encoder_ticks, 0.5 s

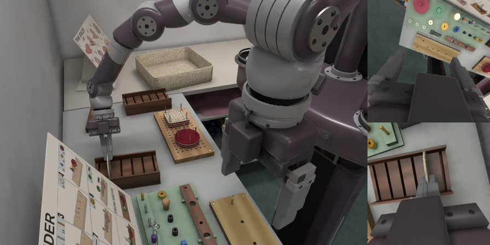R joints 35 73 23 52 -139 -49 42, 496 -353 83, 17 48 -86, 95 -32 0, 4. L joints 1 8 18 99 0 54 -1, 429 198 419, 0 0 -100, 0 -100 0, 94. Torso joints 867. Base. Camera 651 378 718, -42 -70 -58, -86 51 1
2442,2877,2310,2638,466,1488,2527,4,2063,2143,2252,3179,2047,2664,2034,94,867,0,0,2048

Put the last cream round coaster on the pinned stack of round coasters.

2443,2781,2328,2709,461,1483,2532,0,2063,2142,2252,3180,2047,2663,2033,94,867,0,0,2048
